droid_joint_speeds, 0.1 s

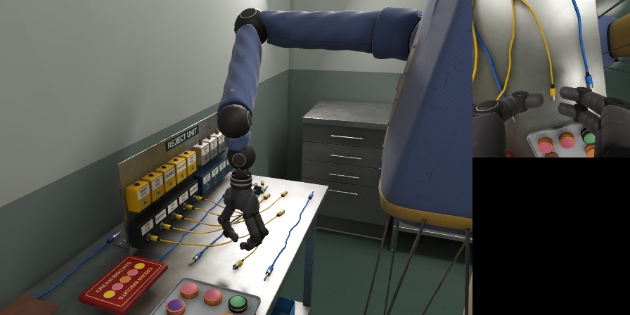R joints 95 13 -123 120 -58 -12 32, 531 35 67, 1 4 -100, -94 34 1, 24, tips 0 -24 158, 15 23 160, -15 23 160. Torso joints 860. Base. Camera 150 938 689, 37 -86 -35, -92 -39 -2

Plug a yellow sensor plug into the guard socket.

[-0.06, -0.06, -0.06, -0.08, 0.02, -0.02, -0.32, 0.84, 0.000, 0.000, 0.000, 0.000, 0.000, 0.000, 0.000, 0.000, 0.000, 0.001, 0.000, 0.000, 0.00]
